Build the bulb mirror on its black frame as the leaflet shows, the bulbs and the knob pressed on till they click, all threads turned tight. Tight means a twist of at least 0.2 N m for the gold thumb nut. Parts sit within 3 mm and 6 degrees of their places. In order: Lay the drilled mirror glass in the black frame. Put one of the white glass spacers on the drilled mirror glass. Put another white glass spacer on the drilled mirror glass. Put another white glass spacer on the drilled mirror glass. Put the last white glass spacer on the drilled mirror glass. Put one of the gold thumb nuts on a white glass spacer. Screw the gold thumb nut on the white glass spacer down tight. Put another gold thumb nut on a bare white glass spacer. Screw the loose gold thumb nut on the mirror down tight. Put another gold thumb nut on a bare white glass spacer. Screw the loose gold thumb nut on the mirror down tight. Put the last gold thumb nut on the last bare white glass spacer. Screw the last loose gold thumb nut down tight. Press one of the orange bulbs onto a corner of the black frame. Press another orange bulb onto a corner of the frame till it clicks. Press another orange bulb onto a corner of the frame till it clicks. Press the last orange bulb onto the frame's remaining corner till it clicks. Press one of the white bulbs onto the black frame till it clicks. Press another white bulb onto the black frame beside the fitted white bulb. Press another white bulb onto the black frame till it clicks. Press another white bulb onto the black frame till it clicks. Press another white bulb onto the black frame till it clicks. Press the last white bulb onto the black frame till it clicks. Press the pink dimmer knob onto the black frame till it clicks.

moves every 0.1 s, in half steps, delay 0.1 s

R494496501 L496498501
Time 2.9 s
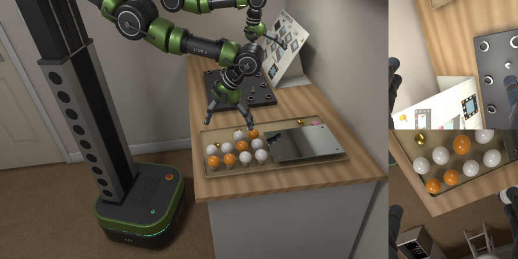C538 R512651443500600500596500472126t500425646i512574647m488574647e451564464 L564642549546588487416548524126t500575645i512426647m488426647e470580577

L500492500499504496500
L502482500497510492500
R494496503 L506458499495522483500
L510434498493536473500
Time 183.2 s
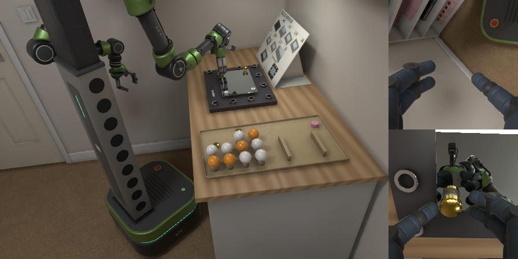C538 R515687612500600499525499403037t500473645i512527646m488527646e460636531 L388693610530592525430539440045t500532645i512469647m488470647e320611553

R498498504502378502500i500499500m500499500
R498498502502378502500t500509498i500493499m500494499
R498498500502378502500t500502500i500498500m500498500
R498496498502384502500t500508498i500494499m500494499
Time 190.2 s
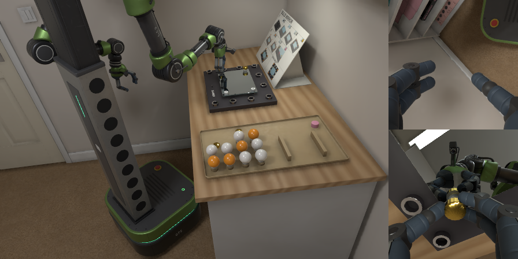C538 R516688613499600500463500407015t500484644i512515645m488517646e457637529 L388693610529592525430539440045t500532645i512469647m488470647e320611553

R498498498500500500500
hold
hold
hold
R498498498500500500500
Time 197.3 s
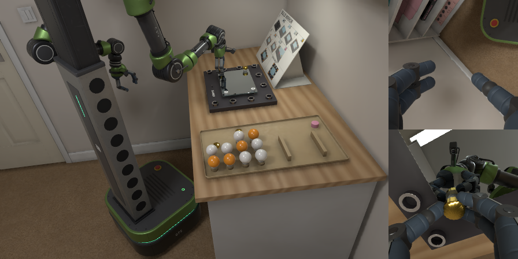C538 R515688613500600500472500404014t500483644i512513645m488515646e457637528 L388693610529592525430539440045t500532645i512469647m488470647e320611553

hold
R498498498500500500500
hold
hold
hold
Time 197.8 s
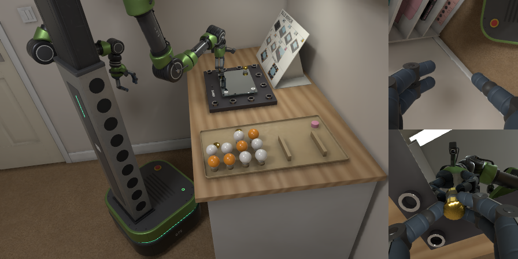C538 R515688613500600500473500404014t500483644i512513645m488515646e457637529 L388693610529592525430539440045t500532645i512469647m488470647e320611553

Rt500521490i500486494m500484494
Rt500506498i500496499m500495499
Rt500499500i500501500m500501500
Rt500498500i500502500m500502500
Rt500497500i500503500m500503500
Rt500496500i500505500m500505500
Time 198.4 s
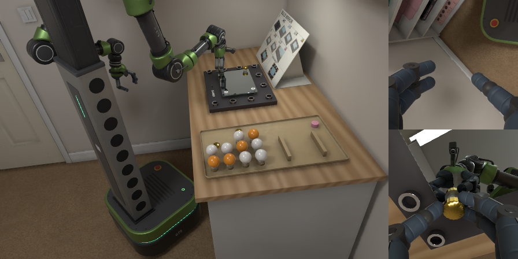C538 R515687613500600500472500404020t500479645i512515646m488518646e457637529 L388693610529592525430539440045t500532645i512469647m488470647e320611553

Rt500492500i500511500m500509500
Ri500513500
Rt500497500i500508500m500505500
hold
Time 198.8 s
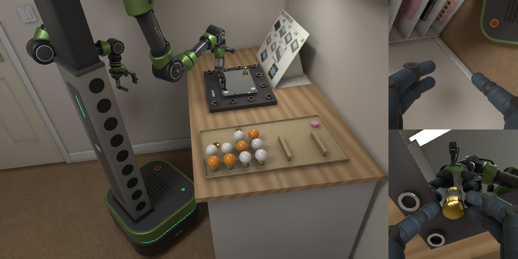C538 R515687613500600500472500404036t500473645i512525646m488525647e457637529 L388693610530592525430539440045t500532645i512469647m488470647e320611553

R500492498500502500500t500503501i500497501m500498500
R501468494502504500500t500503500i500497500m500496500
R504448481502506500500t500513496i500489498m500488497
R515448450500508500500t500505499i500496499m500497499
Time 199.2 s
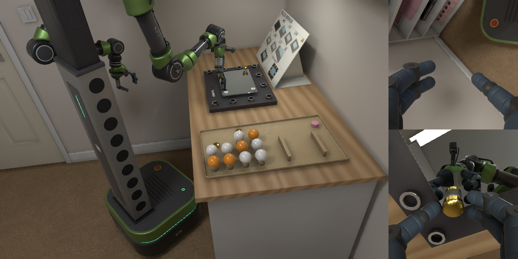C538 R515685613500600501471500404032t500475645i512525646m488524646e457637529 L388693610529592525430539440045t500532645i512469647m488470647e320611553

R527462415500512500500t500513496i500490497m500490497
R541480375500518500500t500494502i500503501m500505501
R548492350500520500500m500505502
R551498334500522500500t500491503i500506502
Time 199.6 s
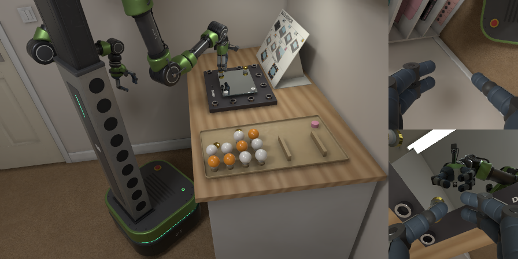C538 R520680599500600501464501407019t500482643i512519645m488518645e454638523 L388693610530592525430539440045t500532645i512469647m488470647e320611553

R546500326498522500500
R539500323498524500500m500501500
R533500321498524500500
R527500320498524498500
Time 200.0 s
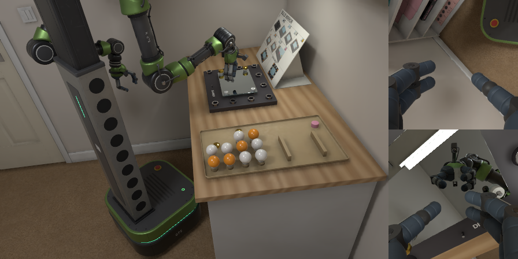C538 R527679572499600501453501412030t500476645i512523646m488523647e447639514 L388693609530592525430539440045t500532645i512469647m488470647e320611553

R521500321498524498500
R513500320498524500500
R507502318498526500500
R499502319498526500500
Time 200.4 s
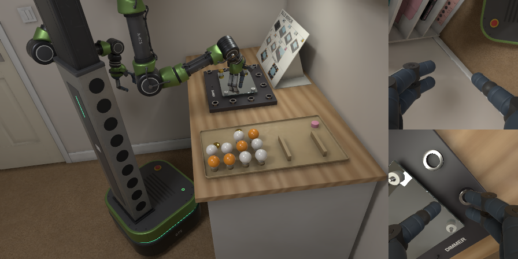C538 R531679544500600502442501419030t500476646i512523646m488523647e439639511 L388693609530592525430539440045t500532645i512469647m488470647e320611553

R493502318498526500500
R485500319498526500500
R481504323496526500500
R477518338496524500500
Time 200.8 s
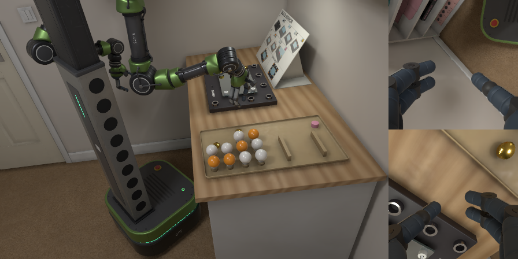C538 R529680512500600502430502429030t500476646i512523646m488523647e434639515 L388693609530592526430539440045t500532645i512469647m488470647e320611553

R477536360496520500500
R483554401498514500500
R490562441
R495548472498504500500
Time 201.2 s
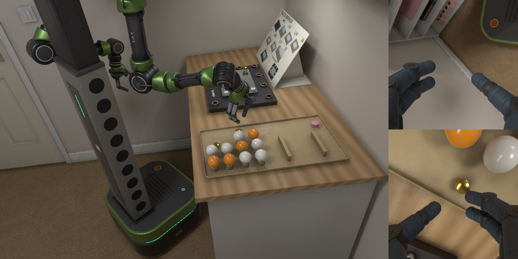C538 R527685495500600502424501435030t500476646i512523646m488523647e434639517 L388693609530592526430539440045t500532645i512469647m488470647e320611553

hold
hold
hold
hold
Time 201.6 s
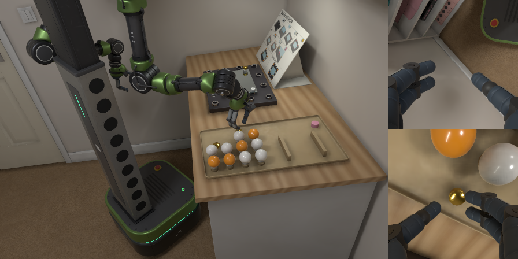C538 R526690493500600501423501436030t500476646i512523646m488523647e434639517 L388693609530592526430539440045t500532645i512469647m488470647e320611553

R500500500
hold
hold
R502500500
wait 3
R494518503500502500500
R490536503498502502500
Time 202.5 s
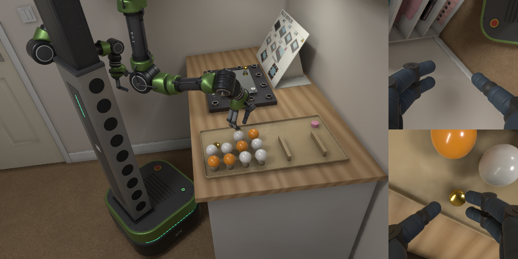C538 R526691493500600501423501436030t500476646i512523646m488523647e435639517 L388693609530592526430539440045t500532645i512469647m488470647e320611553

R490548503
R492544501
R496530500500502500500
R498516500
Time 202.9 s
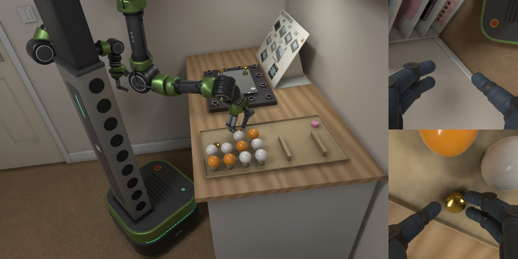C538 R525697493499600500422499437030t500476646i512523646m488523647e434639517 L388693609530592526430539440045t500532645i512469647m488470647e320611553

hold
Rt500504500i500496500m500496500
Rt500505500m500495500
Rt500505500i500495500
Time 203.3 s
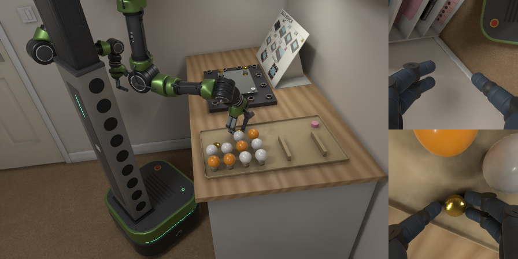C538 R525698493499600500422500437025t500478646i512521646m488521647e433639517 L388693609530592526430539440045t500532645i512469647m488470647e320611553

Rt500505500i500495500m500495500
Rt500502500i500495500m500495500
Rt500502499i500499499m500499499
Rt500506497i500496498m500496498
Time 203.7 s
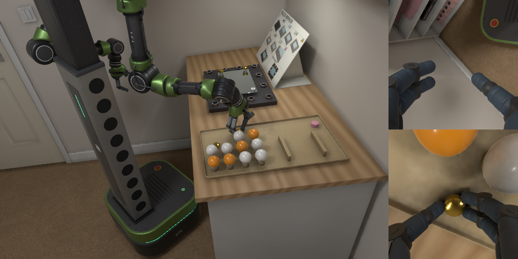C538 R525698493499600500422500437021t500480646i512518647m488518647e433639517 L388693609530592526430539440045t500532645i512469647m488470647e320611553

Rt500511495i500494497m500494497
Rt500511496i500493498m500492498
Ri500492498
hold
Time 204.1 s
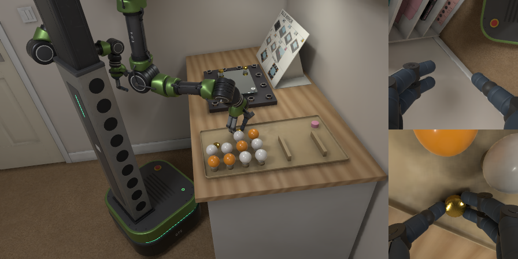C538 R525698493499600500422500437019t500483644i512518646m488518647e433639517 L388693609530592526430539440045t500532645i512469647m488470647e320611553

Rt500508497m500491497
hold
hold
R500472500
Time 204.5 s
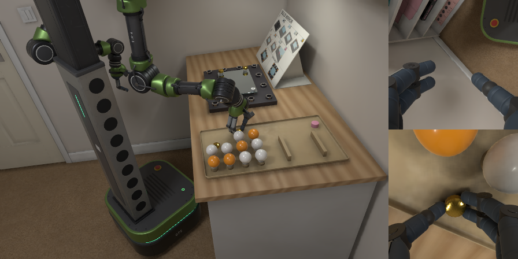C538 R525698493499600500422500437019t500482644i512518646m488518647e433639517 L388693609530592526430539440045t500532645i512469647m488470647e320611553

R500442504
R506416515500494500500
R512406535500488500500
R525416568500478500500
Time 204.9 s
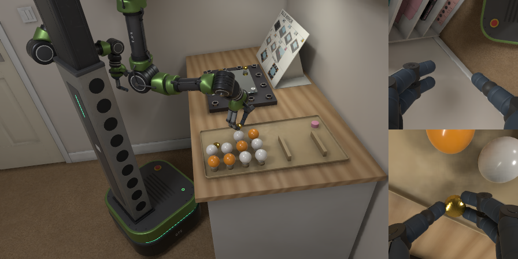C538 R526690494500600500423500436019t500482644i512518646m488518646e433639517 L388693609530592526430539440045t500532645i512469647m488470647e320611553

R537436603500466500500
R548460632500458500500
R554476649502452500500
R557490659502448500500
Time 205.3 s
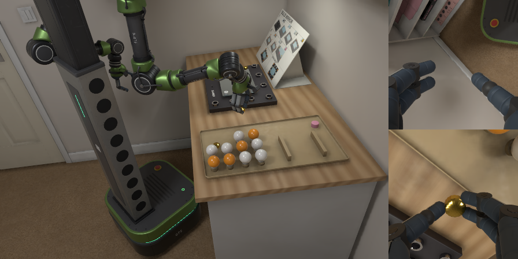C538 R532680509500600499435499424019t500482644i512518646m488518646e436639515 L388693609530592526430539440045t500532645i512469647m488470647e320611553

R558496665502446500500
R558498667502446500500
R558498667502446500500
R558500663502448500500
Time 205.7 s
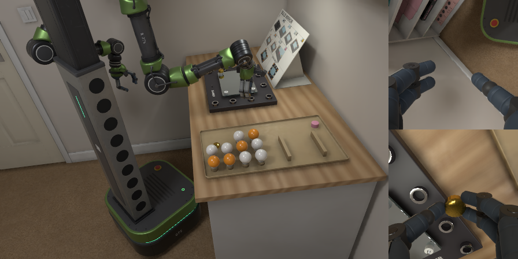C538 R542679538500600499463499407019t500482644i512518646m488518646e451639513 L388693609529592526430539440045t500532645i512469647m488470647e320611553

R555502653502452500500
R544510626502460500500
R532518593502470500500
R518518556
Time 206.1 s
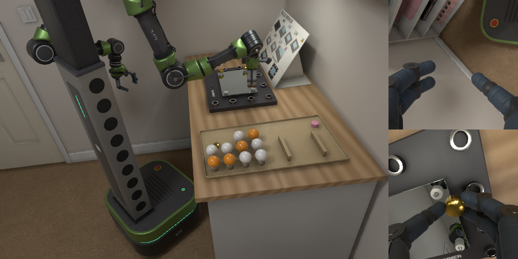C538 R549680557499600499483499401019t500482644i512518646m488518646e463637517 L388693610529592525430539440045t500532645i512469647m488470647e320611553

R507512527
R501504510502496500500
R498502502502498500500
hold
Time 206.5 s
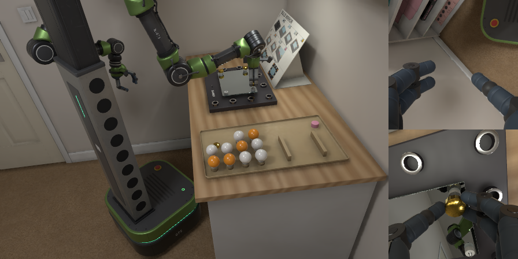C538 R550682562499600500489499401019t500482644i512518646m488518646e467636520 L388693609529592525430539440045t500532645i512469647m488470647e320611553

hold
Rt500508498i500492497
R500502500
R500508498502500498500
R500512498
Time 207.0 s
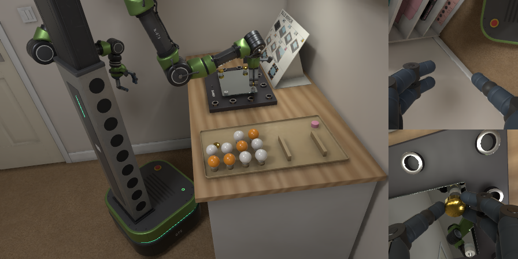C538 R551683562499600500489500401019t500482645i512517646m488517646e467636520 L388693610529592525430539440045t500532645i512469647m488470647e320611553

R500514498
R500514498
R500514500
R498510500
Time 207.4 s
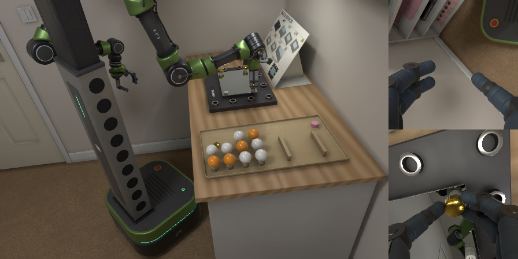C538 R551685562500600501489501401019t500482645i512517646m488517646e466636519 L388693609529592525430539440045t500532645i512469647m488470647e320611553

R498506500
hold
hold
R500502500500538500500
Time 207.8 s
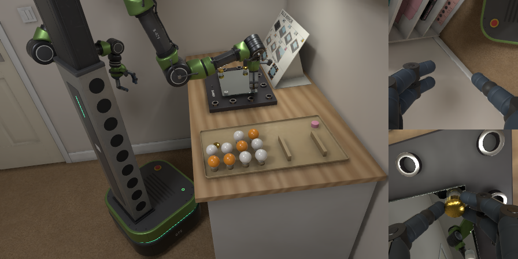C538 R551686562500600501489501401018t500482645i512517646m488517646e466636519 L388693609530592526430539440045t500532645i512469647m488470647e320611553

R500502500500578502500
R500502500500610500500
R500500500500616500500t500506498i500495499m500494498
R502500502502588498500t500502499i500498499m500498499
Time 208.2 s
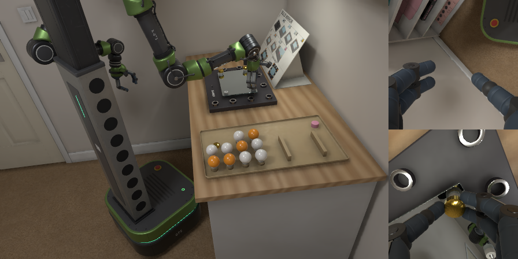C538 R551686562499600500445499416018t500482645i512517646m488517646e461638518 L388693609529592525430539440045t500532645i512469647m488470647e320611553

R500500502502552498500t500499500i500501500m500501500
Rt500498500i500502500m500502500
Rt500497500i500503500m500503500
Rt500495500i500504500m500504500
